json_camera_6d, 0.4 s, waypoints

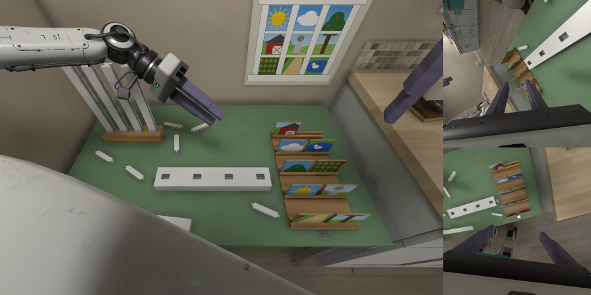R 294 -26 237, 0 60 80, 91 33 -25, 128. L -18 -78 490, 77 55 34, -48 14 86, 45. Base. Head 24 53. Camera 1339, 0 -60 -80
{"right": {"position": [0.294, -0.026, 0.237], "rotation": [0.408, -0.729, 0.549, 0.913, 0.326, -0.245], "gripper": 0.128}, "left": {"position": [-0.018, -0.078, 0.490], "rotation": [-0.422, 0.826, -0.375, -0.484, 0.145, 0.863], "gripper": 0.045}, "base": [0.000, 0.000, 0.000], "head": [0.419, 0.926]}

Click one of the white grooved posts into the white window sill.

{"right": {"position": [0.294, -0.026, 0.237], "rotation": [0.408, -0.729, 0.549, 0.913, 0.326, -0.245], "gripper": 0.128}, "left": {"position": [-0.066, -0.082, 0.486], "rotation": [-0.722, 0.668, -0.178, -0.444, -0.251, 0.860], "gripper": 0.045}, "base": [0.000, 0.000, 0.000], "head": [0.419, 0.926]}
